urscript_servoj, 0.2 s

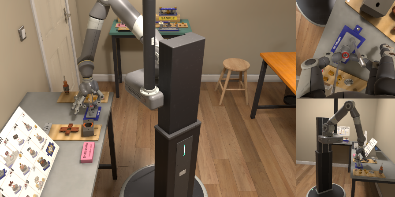R joints -21 44 21 124 -51 23 -9, 382 274 881, -1 0 -100, 12 99 0, 19, tips 0 -22 159, 30 107 171, 0 20 160, -30 106 172. Torso joints 879. Base. Camera -1010 834 1863, 69 -49 -54, -58 -82 -1
servoj([-0.3738, 0.7651, 0.3620, 2.1608, -0.8856, 0.4090, -0.1575])
rq_move(224)
set_thumb([0.000, -0.022, 0.159])
set_index([0.030, 0.107, 0.171])
set_middle([0.000, 0.020, 0.160])
set_ring([-0.030, 0.106, 0.172])
set_torso([0.879])
set_base([0.000, 0.000, 0.0000])

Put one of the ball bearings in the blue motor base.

servoj([-0.4104, 0.7971, 0.3163, 2.1534, -0.9054, 0.3582, -0.1120])
rq_move(248)
set_thumb([0.000, -0.006, 0.149])
set_index([0.030, 0.103, 0.172])
set_middle([0.000, -0.006, 0.145])
set_ring([-0.030, 0.111, 0.169])
set_base([0.000, 0.000, 0.0003])
